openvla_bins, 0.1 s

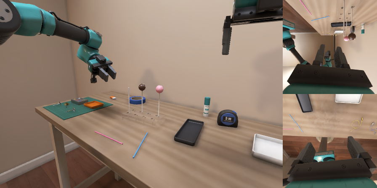R 227 -91 282, 1 97 24, 89 10 -44, 94. L -140 -81 633, 66 65 -38, 70 -34 63, 30. Camera 280, -1 -97 -24

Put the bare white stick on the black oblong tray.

128 128 128 128 128 128 255 134 132 133 118 119 123 83
